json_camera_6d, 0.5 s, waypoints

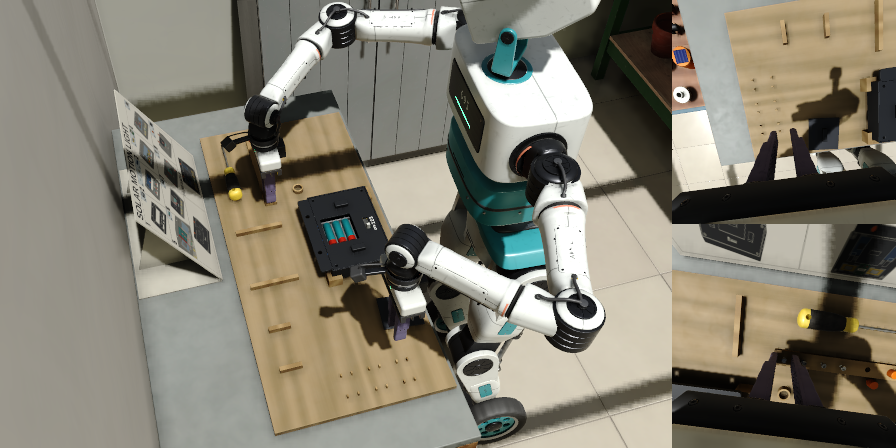R -162 -76 1915, 0 65 76, -27 -74 62, 25. L 121 205 1566, 0 64 77, -28 -74 62, 23. Base. Camera 2312, 0 -65 -76
{"right": {"position": [-0.162, -0.076, 1.915], "rotation": [-0.963, 0.206, -0.176, -0.271, -0.735, 0.621], "gripper": 0.025}, "left": {"position": [0.121, 0.205, 1.566], "rotation": [-0.961, 0.208, -0.181, -0.276, -0.736, 0.618], "gripper": 0.023}, "base": [0.000, 0.000, 0.000]}

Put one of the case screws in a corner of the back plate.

{"right": {"position": [-0.162, -0.077, 1.915], "rotation": [-0.963, 0.199, -0.182, -0.269, -0.733, 0.625], "gripper": 0.007}, "left": {"position": [0.121, 0.204, 1.566], "rotation": [-0.961, 0.202, -0.187, -0.275, -0.739, 0.615], "gripper": 0.023}, "base": [0.000, 0.000, -0.001]}
